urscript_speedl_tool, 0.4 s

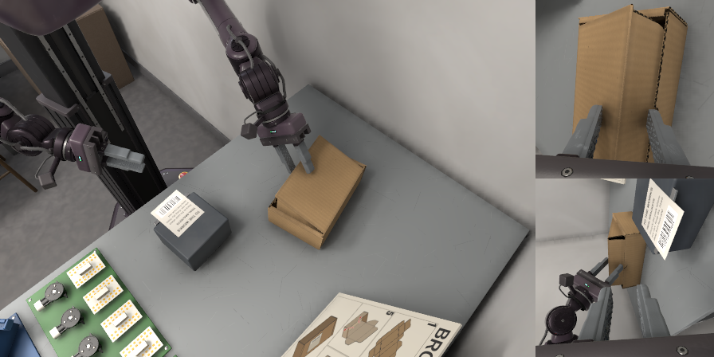R -282 594 422, 95 29 -13, -29 96 4, 24. L 61 650 446, 42 78 -46, -68 61 41, 44. Base. Camera 749, -1 84 54, 100 2 0

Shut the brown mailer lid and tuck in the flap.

speedl(in_tool([0.034, 0.089, 0.039, 0.17, 0.00, 0.01]), a=5) # right
rq_move(199) # right
speedl(in_tool([0.001, 0.019, 0.002, -0.43, -0.11, -0.08]), a=5) # left
rq_move(145) # left
set_base([0.000, 0.000, 0.000])
